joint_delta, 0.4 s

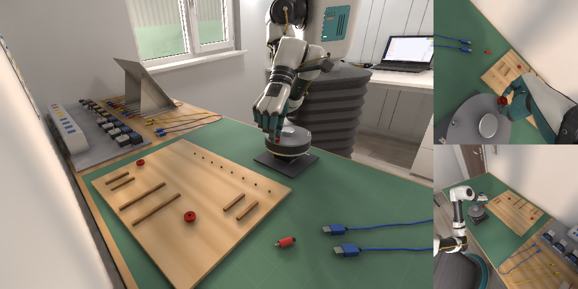R joints 18 1 122 -22 -106 26, 439 -296 105, 0 0 -100, 79 -61 0, 9, tips 15 30 124, 17 63 126, 6 44 68, -10 40 60, -21 40 55. Torso joints 353. Base. Camera 975 -434 387, -88 -3 -48, 1 100 -9

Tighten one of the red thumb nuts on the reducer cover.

R523456452385490584491t504527490i503471488m500500497r500501498l501501498 B500500500
